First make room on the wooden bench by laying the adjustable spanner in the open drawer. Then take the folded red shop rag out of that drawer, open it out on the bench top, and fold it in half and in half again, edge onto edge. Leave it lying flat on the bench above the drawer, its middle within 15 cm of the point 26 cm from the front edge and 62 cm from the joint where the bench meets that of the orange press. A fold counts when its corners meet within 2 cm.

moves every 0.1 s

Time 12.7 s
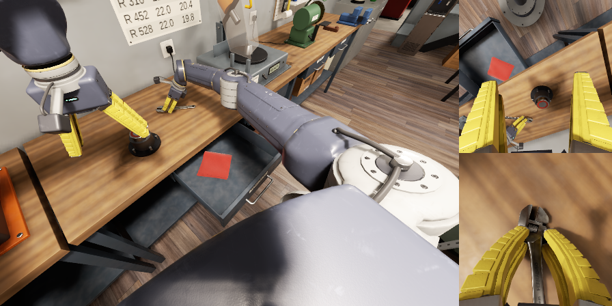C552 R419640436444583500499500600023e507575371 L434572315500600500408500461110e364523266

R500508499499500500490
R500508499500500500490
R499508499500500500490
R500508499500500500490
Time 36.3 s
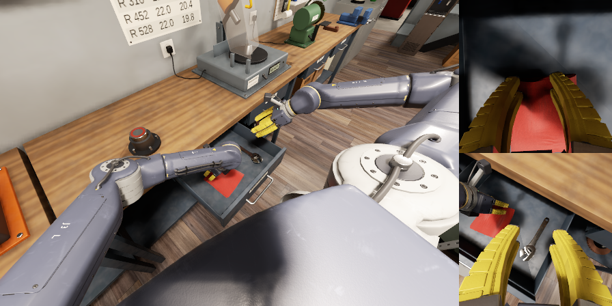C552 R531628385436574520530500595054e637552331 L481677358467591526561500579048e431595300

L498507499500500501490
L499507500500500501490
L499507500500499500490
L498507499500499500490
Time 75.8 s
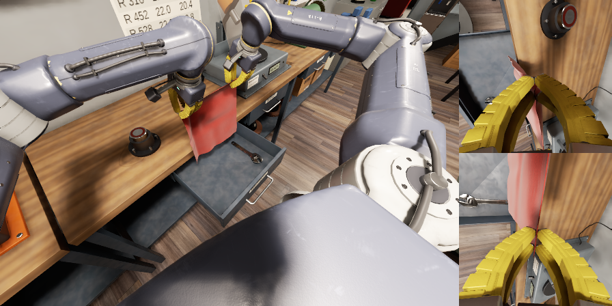C552 R503590406471592527432460562001e603544363 L462590362470592527433460562000e406543302

R477526521 L477526520500500499500e492536498
R476524522500500499500 L476523521500500499500e493534497
R476522523500500499500 L474522523500500499500e495532497
R475521523e470503513 L473521523500500499500e497530497
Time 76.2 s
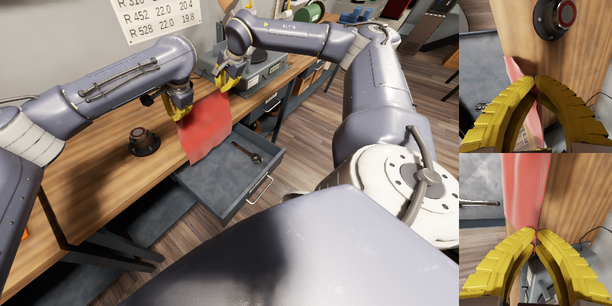C552 R494599414472592526432462562001e592547370 L454598370471592526432462563000e404557301

R474518524499501499500 L473519524500500499500e499527497
R473516524 L473515525e501523498
R472513525 L471512525500500500500e503518499
R472511526500500499500 L471510526500500499500
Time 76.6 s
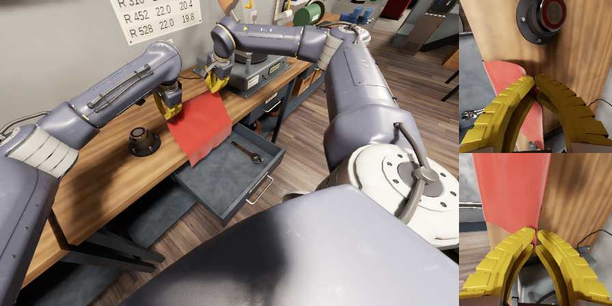C552 R482606426473593525432464563001e578548375 L441606381473593524432464563000e404567300

R471509527 L470509527
R470509526500500499500 L470508527500500499500
R472509526500500499500 L471508527
R472509526 L472507526
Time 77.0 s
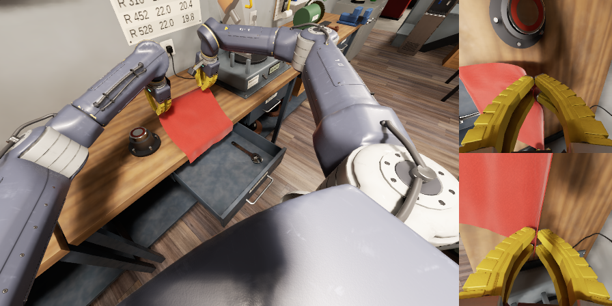C552 R469610437475594523431466563001e561550379 L428610392474594522431466564000e408569301

R475508522500500500500 L474507523501500500500
R480506517 L480504518
R490503510 L489501511501500500500
R497501504
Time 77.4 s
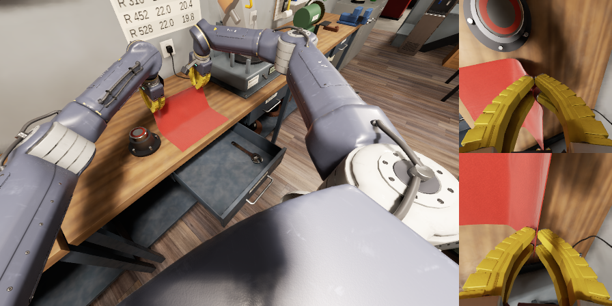C552 R463613443475594523431466564001e548552380 L421613399475594523431466564000e412568303

hold
L500499500
R500500500500500499500
hold
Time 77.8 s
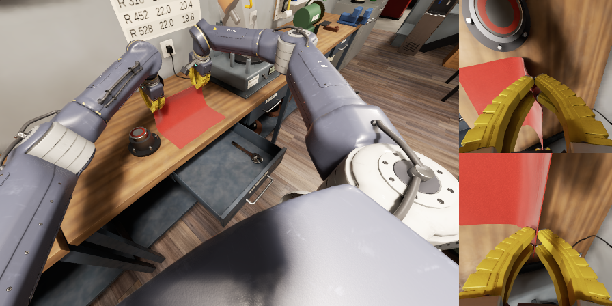C552 R463612443475594523431466563001e548552380 L421612399475594523431466564000e412568303

hold
hold
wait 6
R507503494503498503500 L508503493503500503500
R514506487506495507500 L516506484506500507500
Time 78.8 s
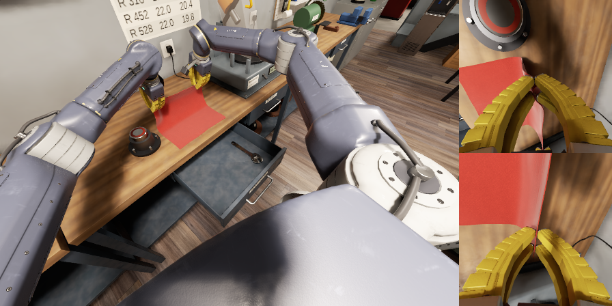C552 R463613442474593524430464562001e551552380 L423612398473593525431464563000e411569302

R521509481507493510500 L522510478508500509500
R522512479508493511500 L522513478508500510500
R522517479509496513500 L520517480509500511500
R521521481510498514500 L519520482510500512500
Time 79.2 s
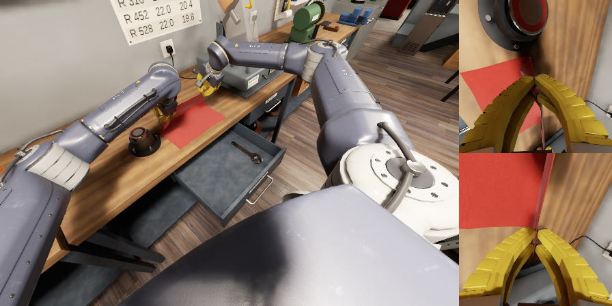C552 R472618434458585533432447551001e573560376 L431618389460584537438446557000e404578298

R519523483510499514500 L518523483511499512500
R518524483510499514500 L517524484511499512500
R519523482508500512500 L517523483509500510500
R520522481506500510500 L519522483507500509500
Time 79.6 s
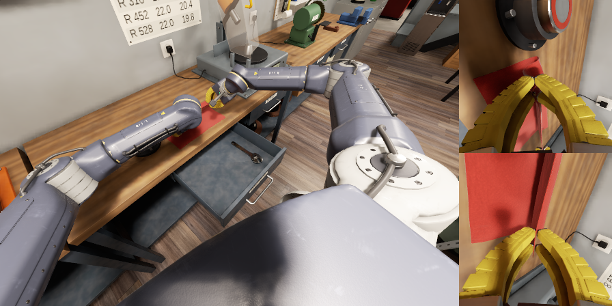C552 R478626428445572542442431543001e591569369 L438626383449571548447430548000e405588295

R520521481505500508500 L519522482505499507500
R520521481505499507500 L520521482504499506500
R518518482 L518518483503500504500
R516515485 L516515485
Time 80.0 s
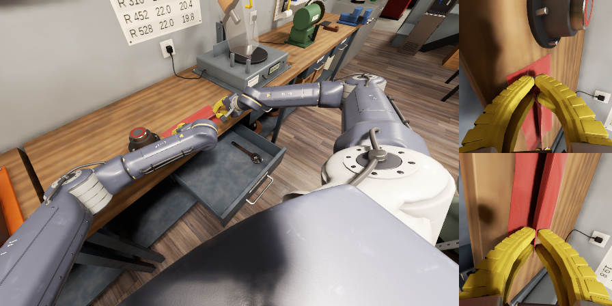C552 R487636419437562547450422537001e602575362 L447636374442561553455421542000e410598293

R509508492 L509509491
R504504497
hold
hold
hold
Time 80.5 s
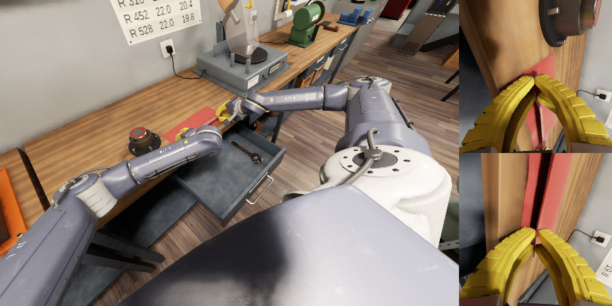C552 R490638417437562547450422537001e604575360 L449638372442561553455421542000e412600292

R500500500
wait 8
L503500497
L505500495
R501500500 L506500494
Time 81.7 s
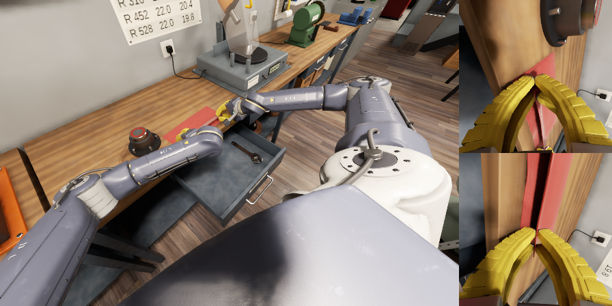C552 R490638417437562547450422537001e604575360 L450638371442561553455421542000e412601292

R502500499500500500520 L506500495500500500517e502501500
R502499498 L504499496
R502497498 L503497498
R501496499 L501496499
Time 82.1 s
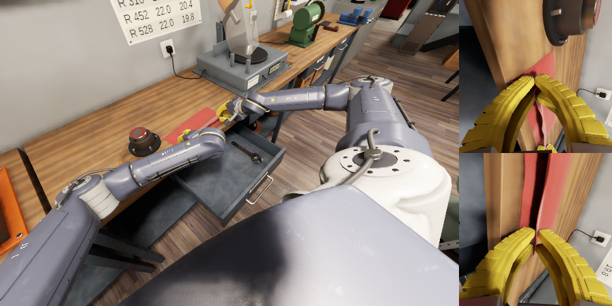C552 R491637416437562547450422537008e605575360 L452637369442561553455421542000e413602292

R501495499 L501495499
R500496499 L501496499
R501497498 L502497499
R504497496 L505498496
